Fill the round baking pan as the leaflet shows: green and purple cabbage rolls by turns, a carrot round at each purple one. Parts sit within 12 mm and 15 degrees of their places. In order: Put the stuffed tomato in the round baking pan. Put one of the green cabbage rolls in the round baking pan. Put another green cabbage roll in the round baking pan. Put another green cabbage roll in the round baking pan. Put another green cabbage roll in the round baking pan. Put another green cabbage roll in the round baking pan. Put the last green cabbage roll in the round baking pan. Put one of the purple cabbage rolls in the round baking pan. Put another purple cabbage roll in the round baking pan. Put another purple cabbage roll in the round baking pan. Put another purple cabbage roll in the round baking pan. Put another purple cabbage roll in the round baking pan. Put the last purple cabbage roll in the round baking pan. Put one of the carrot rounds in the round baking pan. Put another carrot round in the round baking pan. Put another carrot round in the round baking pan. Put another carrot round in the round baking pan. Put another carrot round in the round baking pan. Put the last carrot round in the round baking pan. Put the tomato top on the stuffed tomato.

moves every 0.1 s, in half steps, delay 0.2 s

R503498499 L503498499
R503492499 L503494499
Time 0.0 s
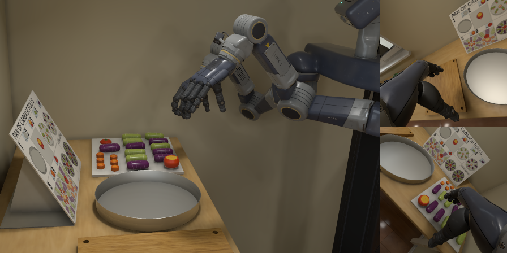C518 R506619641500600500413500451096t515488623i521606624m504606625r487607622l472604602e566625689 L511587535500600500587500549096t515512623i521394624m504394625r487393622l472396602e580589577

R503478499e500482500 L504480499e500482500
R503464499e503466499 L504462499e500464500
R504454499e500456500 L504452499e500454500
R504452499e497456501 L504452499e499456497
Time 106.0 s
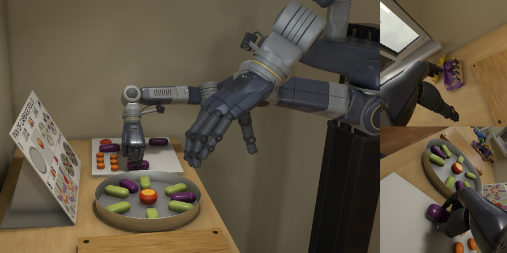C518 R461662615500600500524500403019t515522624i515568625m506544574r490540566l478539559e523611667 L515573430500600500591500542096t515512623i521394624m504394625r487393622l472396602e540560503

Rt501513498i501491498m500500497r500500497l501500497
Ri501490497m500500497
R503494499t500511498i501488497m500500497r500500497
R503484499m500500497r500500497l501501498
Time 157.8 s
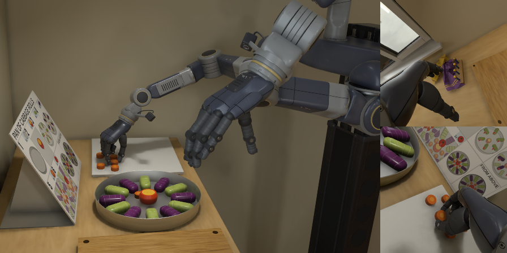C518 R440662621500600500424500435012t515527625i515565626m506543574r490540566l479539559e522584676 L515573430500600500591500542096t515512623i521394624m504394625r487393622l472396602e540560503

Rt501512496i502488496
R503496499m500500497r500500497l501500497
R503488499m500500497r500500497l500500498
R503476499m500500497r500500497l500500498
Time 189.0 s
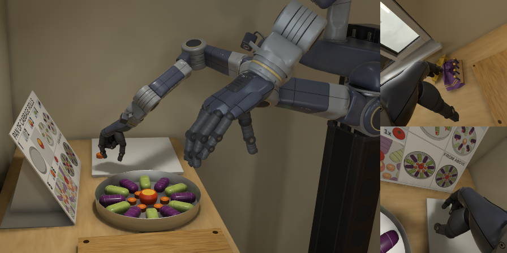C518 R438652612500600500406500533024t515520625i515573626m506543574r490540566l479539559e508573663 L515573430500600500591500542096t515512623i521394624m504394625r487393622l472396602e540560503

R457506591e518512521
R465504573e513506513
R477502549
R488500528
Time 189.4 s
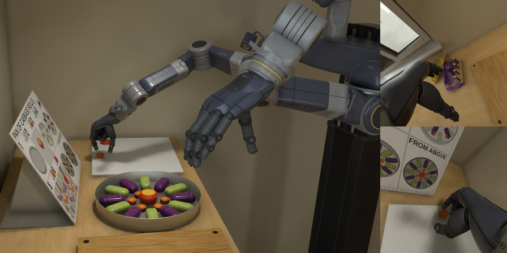C518 R427654632501600500406501533024t515520625i515573626m506543574r490540566l479539559e512575668 L515573430500600500591500542096t515512623i521394624m504394625r487393622l472396602e540560503

R496498511
hold
hold
hold
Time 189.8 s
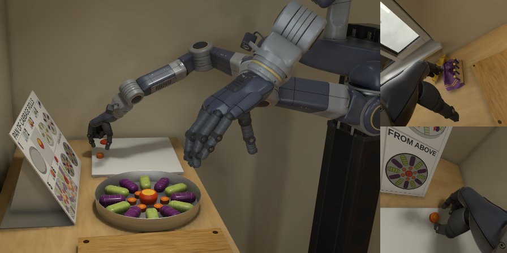C518 R425654636500600500406500533024t515520625i515573626m506543574r490540566l479539559e513576669 L515573430500600500591500542096t515512623i521394624m504394625r487393622l472396602e540560503

hold
R503496497
hold
R503498497
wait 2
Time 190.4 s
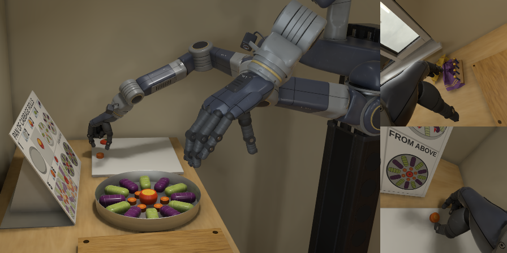C518 R425654635500600500406500533024t515520625i515573626m506543574r490540566l479539559e513575669 L515573430500600500591500542096t515512623i521394624m504394625r487393622l472396602e540560503

hold
R502506501
R502516501
R502524501
R503530499
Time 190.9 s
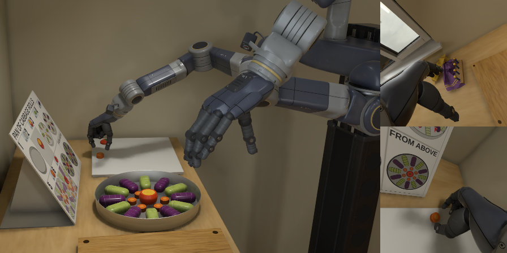C518 R425656635500600500406500533024t515520625i515573626m506543574r490540566l479539559e512577668 L515573430500600500591500542096t515512623i521394624m504394625r487393622l472396602e540560503

R503524499
R503514499
hold
hold
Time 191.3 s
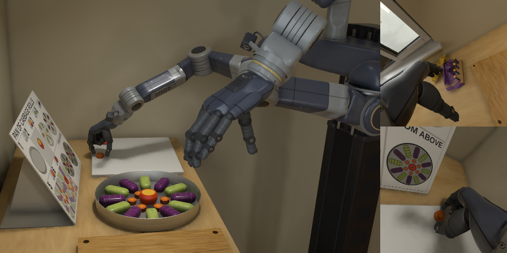C518 R425661635500600500406500533024t515520625i515573626m506543574r490540566l479539559e512580668 L515573430500600500591500542096t515512623i521394624m504394625r487393622l472396602e540560503

hold
hold
Rt501505500i500495500
R502498501t501506500i500494500
Rt500506500i500494500
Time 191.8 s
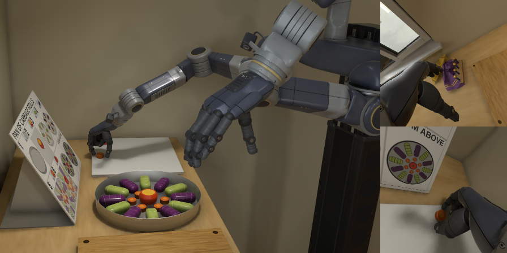C518 R425662635500600500406500533022t515521625i515573626m506543574r490540566l479539559e512581668 L515573430500600500591500542096t515512623i521394624m504394625r487393622l472396602e540560503

Rt500506500i500494500
R503498499t500505500i500494500
Rt500505500i500493500
Rt500503499i500496499
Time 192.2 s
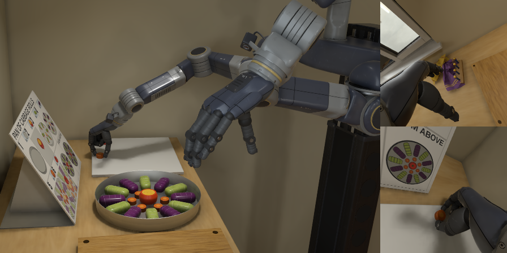C518 R425662635500600500406500533012t515528625i515566626m506543574r490540566l479539559e512581668 L515573430500600500591500542096t515512623i521394624m504394625r487393622l472396602e540560503

Rt500507498i501492497m500500499r500500499l500500499
Rt501512497i502488496m500500497r500500497l501500497
Rt501513496
R503496499t501514496i502488497m500500497r500500497l501501497
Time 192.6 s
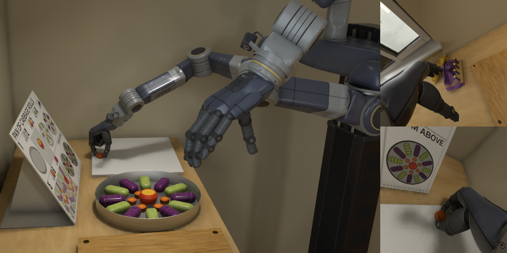C518 R425662635500600500406500533011t515528625i515564625m506544573r490540564l479539558e512581668 L515573430500600500591500542096t515512623i521394624m504394625r487393622l472396602e540560503

R503488499m500500497r500500497l501501497e497488497
R503476499t501512497m500500497
R503456497i501487496m500500497r500500497l500500498
R508440494
